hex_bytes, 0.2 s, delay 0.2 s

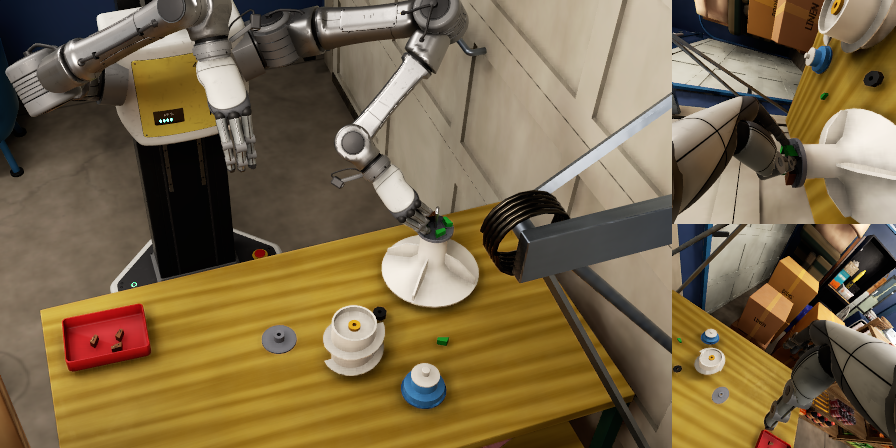R -159 1016 1225, 0 100 0, 33 0 -95, 104, tips 9 -10 133, 25 112 135, 7 113 135, -11 113 131. L 200 1370 1379, 64 76 12, -31 11 94, 9, tips 15 -32 134, 17 -65 136, 7 -48 68, -11 -46 60. Base. Camera 1544, 1 70 71, 100 -1 0

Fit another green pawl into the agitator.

80080080080080080000080080080080080080080080080080080080080280081078A88784CFFF800800800800800800800800800800800800800800800
